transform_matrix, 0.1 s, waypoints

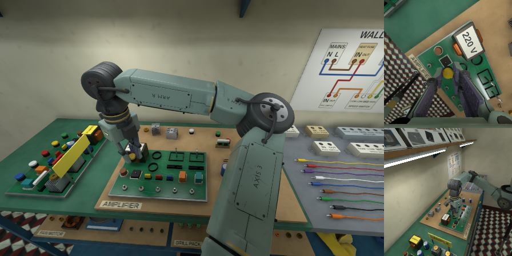R 571 223 127, 2 1 -100, 85 -52 1, 21. Base. Head 4 38. Camera 242 6 505, 79 5 -62, 7 -100 0
matrix: 0.524 0.852 0.017 0.571 0.852 -0.524 0.006 0.223 0.014 0.012 -1.000 0.127; gripper: 0.021
base: 0.000 0.000 0.000
head: 0.068 0.663

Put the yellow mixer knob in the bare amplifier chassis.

matrix: 0.319 0.948 0.000 0.523 0.948 -0.319 -0.002 0.200 -0.002 0.001 -1.000 0.107; gripper: 0.010
base: -0.001 0.000 0.000
